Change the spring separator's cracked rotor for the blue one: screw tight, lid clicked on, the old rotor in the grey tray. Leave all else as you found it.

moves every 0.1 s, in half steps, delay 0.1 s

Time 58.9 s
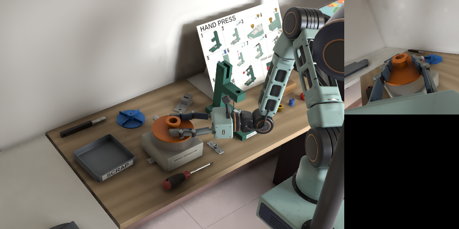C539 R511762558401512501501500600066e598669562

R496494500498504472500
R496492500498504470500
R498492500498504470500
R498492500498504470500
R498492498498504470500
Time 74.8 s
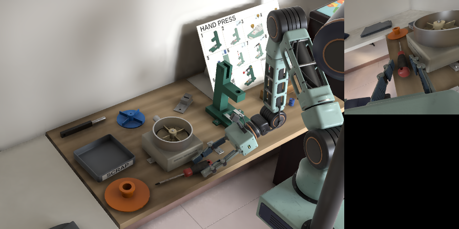C539 R534785537419543459455500589052e586668558

hold
hold
R500506502
R500510502500502500460
R500508502500502500460
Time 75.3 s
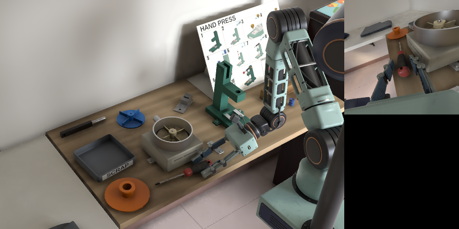C539 R534786537419543460455500589052e586669558

R500504500500500500460
R500500500500500500460
hold
hold
hold
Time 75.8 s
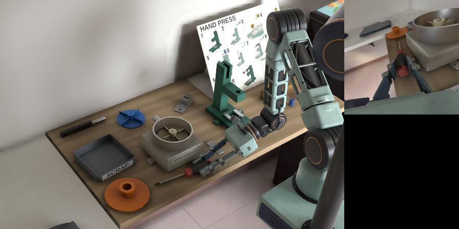C539 R534787537419542460456500590032e586670559

hold
R500474500495500490500
R498446504492502479500
R497426508488504469500
R497416514485506463500
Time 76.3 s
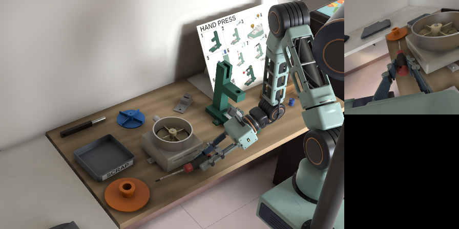C539 R534779537423550459457508590032e585661552

R494410520485508461500
R492408523487512459500
R492406529487514457500
R490408529487514457500
R485410533489516457500
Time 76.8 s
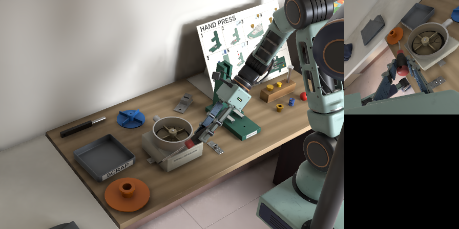C539 R532754543444571458474533591032e587637522

R481412535491518457500
R479414536493520455500
R475416536494522453500
R471422536498524454500
R469432534500524454500
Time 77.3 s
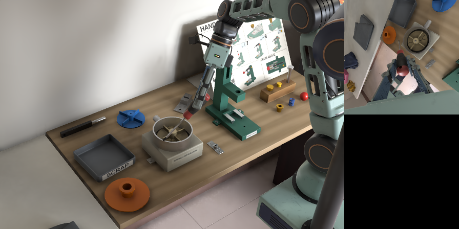C539 R527730552472588461507542590032e587633510

R463438533502524454500
R459450531504524454500
R460466527507524456500
R456480523509526457500
R453502512511524459500
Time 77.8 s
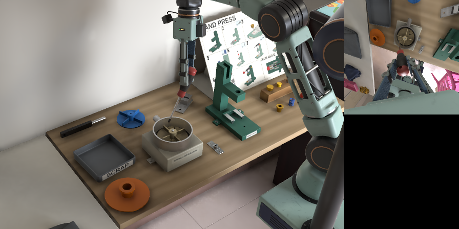C539 R517716561505595469543526587032e571640514

R452520504513522461500
R460526497512518471500
R473524492508512481500
R486516495505508490500
R492510497502504496500
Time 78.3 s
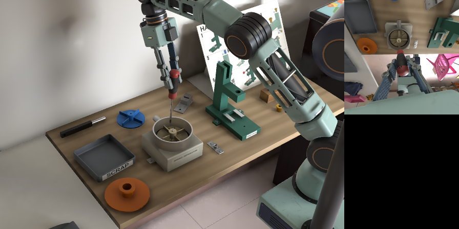C539 R507720561527593476561503580032e552655518

hold
hold
hold
R504506496
R507510492
R507512490500500498500
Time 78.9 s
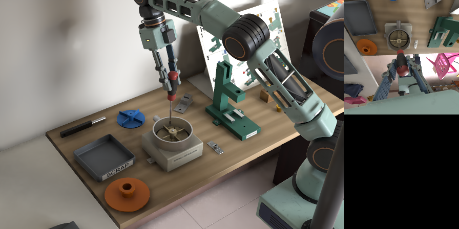C539 R506722560528593476562502579032e551656517

R507512492
R504512494
R502510494
R502512494
R504510496
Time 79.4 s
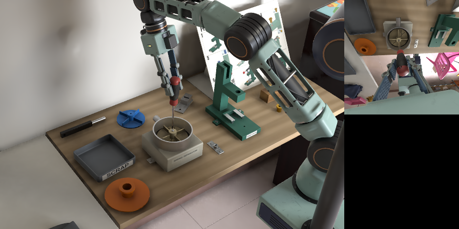C539 R508725558529593476562501579032e552654515

hold
hold
R500502500498500500500
hold
R500504498498496500500
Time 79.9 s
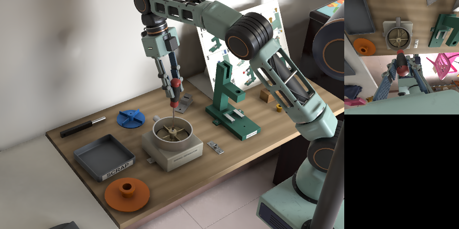C539 R508726558528593477562501579032e552654515

R498504498498480500500
R496506500498460500500
R496506498498436500500
R496506496498418500500
R498506494498404500500
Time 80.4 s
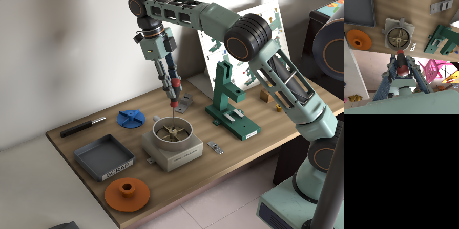C539 R508726558534593485537501593032e551654513

R498506496498396500500
R500506496496390500500
R500506498496390500500
R502504498496388500500
R502502496498390498500
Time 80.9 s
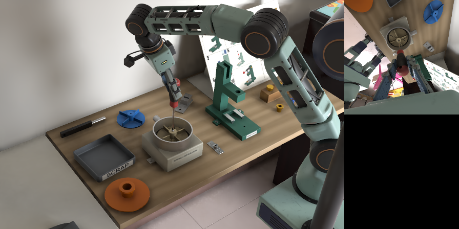C539 R508727557531593520444501583032e561642501

R502502496498388498500
R502502498496390498500
R504502500496392498500
R504502500496394498500
R504502500498404498500
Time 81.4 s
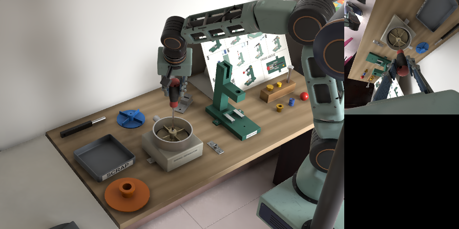C539 R509727556498593538400501492032e585630495

R502502502498412496500
R500502502500416496500
R502502502500418496500
R504502502500420498500
R502504504502422496500
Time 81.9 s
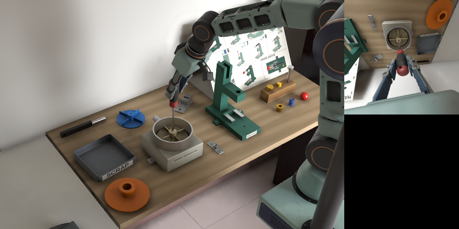C539 R510727556471593523440501420032e597627495

R502504504502420496500e496506532
R502504504502418496500
R502504506502408498500
R500504504502396498500
R498504506502390498500e468528582
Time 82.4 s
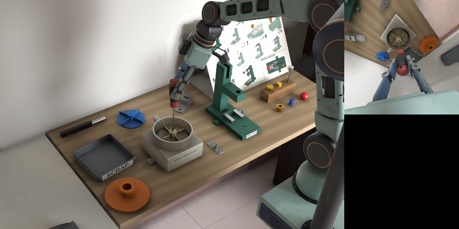C539 R510726557463593495514500401032e595629504

R498506506502390498500
R498506504502390500500
R496506502502388502500
R494506502502390502500
R494506502500390502500
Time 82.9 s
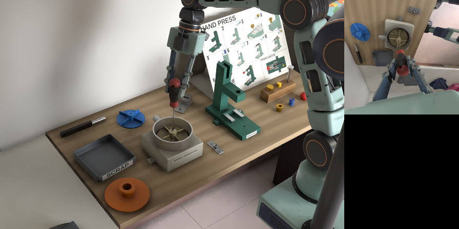C539 R510726558486593466592500462032e584640526

R494506500500390502500
R494506500500390502500
R494506498500402502500
R496506498498416502500
R498506500498436504500
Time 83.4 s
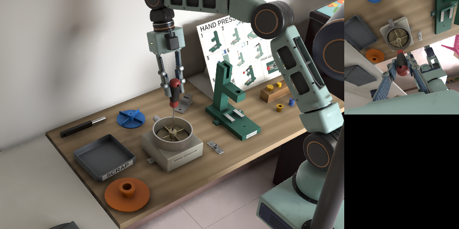C539 R508726558522593469582500557032e569653535

R498506500498452502500
R496506500498474502500
hold
hold
R500496500
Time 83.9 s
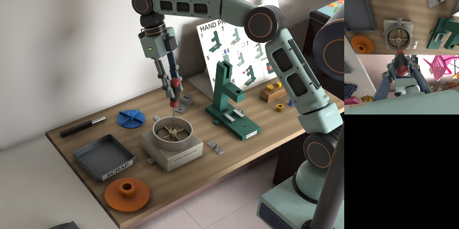C539 R508726558531593478556501583032e565655534

R502490500500502502500
R504488500500520502500
R504492502500542500500
R504498504500564500500
R502498502500580500500
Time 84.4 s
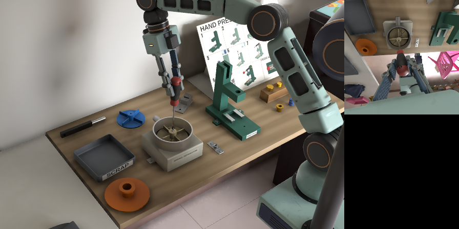C539 R509725558526593473568502573032e568654535

R504498500500596500500
R504500500500604500500
R504498498500610500500
R504498498502608500500e553444442
R504498498502608500500
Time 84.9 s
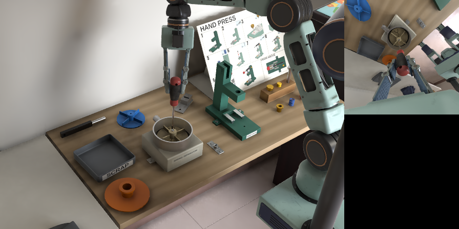C539 R509725558495593463600502492032e581644531

R502498496500608500500
R502498498500608500500
R502498496500608498500
R500498496500608498500
R498498496500606500500
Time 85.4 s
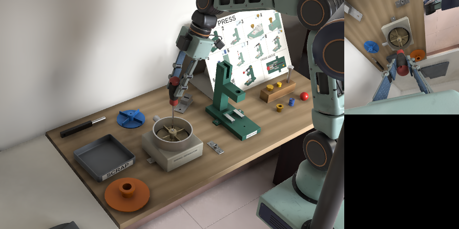C539 R510725558466593485544502410032e593631510

R498498498500596500500
R498498498500586500500
R496500498500582502500
R496500498500580502500
R498498498500580500500
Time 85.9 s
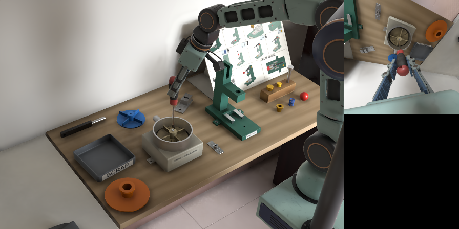C539 R510725557467593517459502409032e598627497

R496500498498582500500
R496500498500586502500
R496500500500588502500
R496500502500596502500e437516511
R496502504500604502500
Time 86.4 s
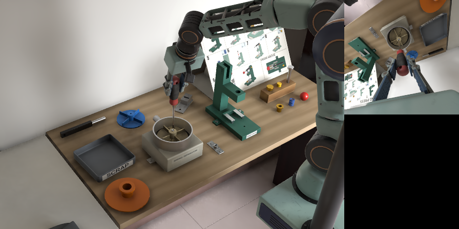C539 R509724556489593535407502464032e591629497

R496500500500610500500
R498500502500612500500
R498502504502610502500
R500502504502610502500
R500502504500612500500
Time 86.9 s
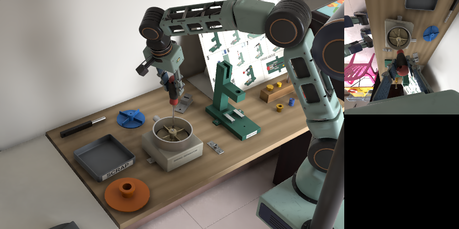C539 R508724557524593528420502560032e569638502

R500502504500608500500
R502502504502610500500
R504500504502606500500
R502500504500598500500
R502500504500584502500
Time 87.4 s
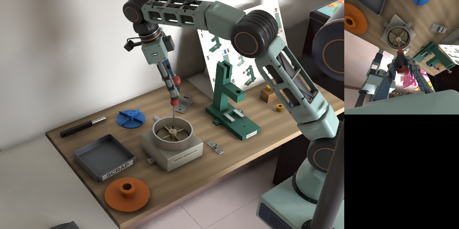C539 R508725558537593494511502599032e554651513

R502500500502564500500
R502500498502546500500e490504495
R500502500500524500500
R500502500
R502504502e494502494
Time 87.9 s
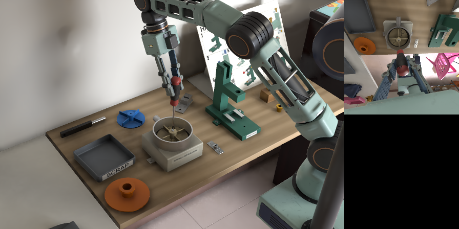C539 R508725558528593476561502579032e553654516

R502506500
R498508498
R500508500
hold
hold
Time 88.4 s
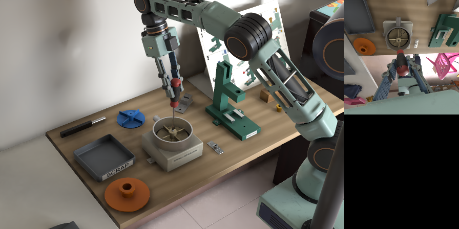C539 R508726558528593476561501579032e552654515

R500504500500480500500
R498506500500458500500
R498504498500436500500
R498504500500420500500
R498504498500404500500
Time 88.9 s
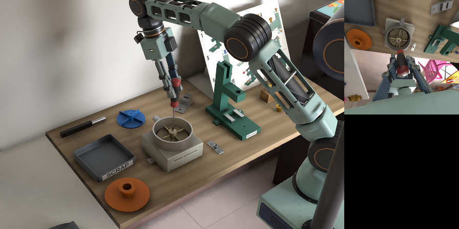C539 R508726558534593485537502593032e551653512

R498504498500392498500
R498504498498388498500
R500504498498390498500
R502504498498392500500
R502502498498390500500
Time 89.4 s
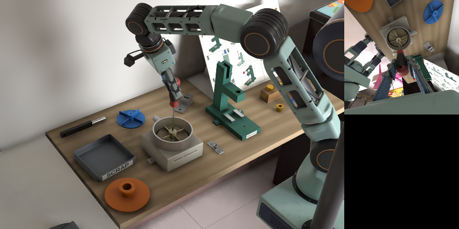C539 R508726557532593520444501583032e560643501

R502502500498390498500
R502502500498390498500
R502502498498390498500
R502502498498394498500
R502502500498404498500
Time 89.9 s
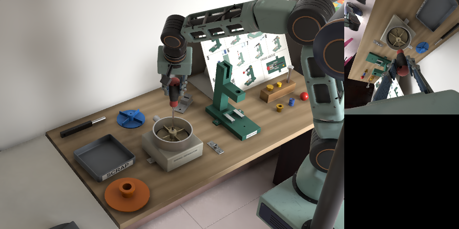C539 R509726557498593537400501492032e584630495

R502502500500410498500
R502502500500416496500
R502502502500422496500
R504504502500422496500
R504504502502422496500
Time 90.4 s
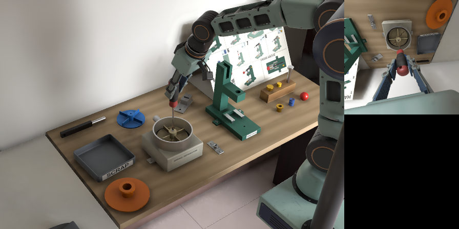C539 R510726557471593523440501420032e597627495

R502504502502418496500e497506534
R502504504502416496500
R504504506502406496500
R502504506502396496500e474520572
R500506506504392496500
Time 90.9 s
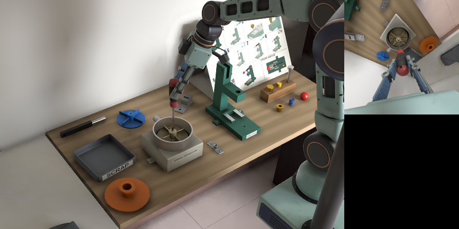C539 R510726557462593495514500401032e595629504

R500506506502388498500
R500506506502388500500
R498506504502388502500
R498506502502392502500
R496506502502390502500
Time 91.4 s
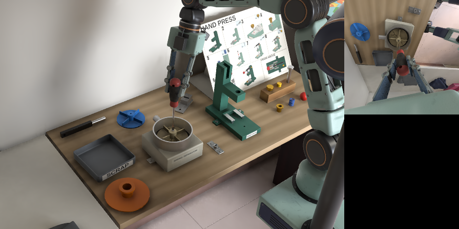C539 R510726558485593466592500461032e585640527

R496506502500390502500
R496506500500392502500
R496506500500404502500
R498506500500416500500
R498506500498434500500
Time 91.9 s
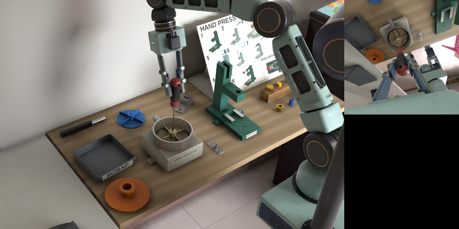C539 R509726558520593469582501557032e570653536

R500506500498454500500
R500506500498474500500
hold
hold
R500496500
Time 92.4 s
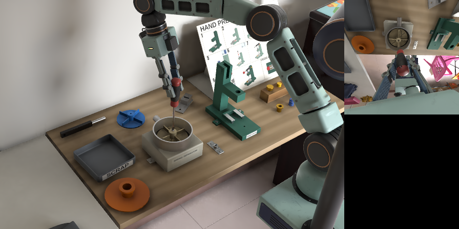C539 R509726559530593478556501583032e566655535

R500488500500504500500
R502488498500520500500
R504492500500540500500
R502498502500564500500
R502500502500580500500
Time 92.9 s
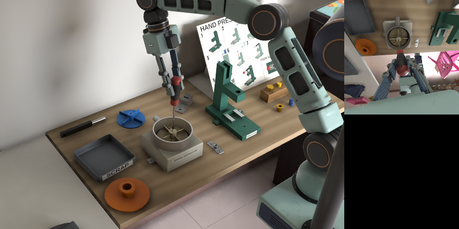C539 R509724558526593474568502574032e568654535

R504498500500596500500
R504498500500604500500
R504498500500608500500
R504498498502610500500
R504498496502608500500
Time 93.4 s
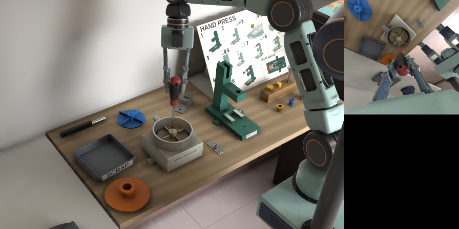C539 R509724558496593463600501492032e581644531

R502498496500608500500
R502498498500608500500
R502498498500608500500
R500498496500608500500
R498500496500606500500
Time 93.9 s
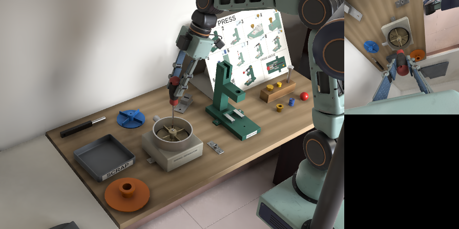C539 R510724558466593485544502410032e594631511

R498498496500596500500
R498498498500586500500
R496498498500580500500
R496500500498580500500
R496500498500580502500
